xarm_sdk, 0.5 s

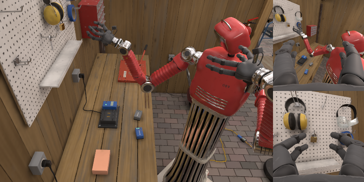R 464 -693 811, 49 -75 45, -84 -55 0, 63, tips 18 -39 140, 18 39 140, -18 39 140, -18 -39 140. L 373 91 910, -37 -93 -7, -93 36 11, 126, tips 18 74 147, 18 -74 147, -18 -74 147, -18 74 147. Camera 1105 326 1274, -56 -54 -63, -71 70 4
right.set_servo_cartesian([463.6, -693.0, 811.0, -0.3, -63.1, 123.6])
right.set_gripper_position(422)
right.move_thumb(18.4, -39.2, 140.4)
right.move_index(18.4, 39.3, 140.1)
right.move_middle(-18.4, 39.0, 140.1)
right.move_ring(-18.4, -38.5, 140.2)
left.set_servo_cartesian([373.2, 91.0, 909.6, 121.1, -82.3, -52.4])
left.set_gripper_position(850)
left.move_thumb(18.4, 74.0, 146.6)
left.move_index(18.4, -74.1, 146.5)
left.move_middle(-18.4, -74.1, 146.5)
left.move_ring(-18.4, 74.1, 146.5)

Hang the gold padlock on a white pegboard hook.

finish()
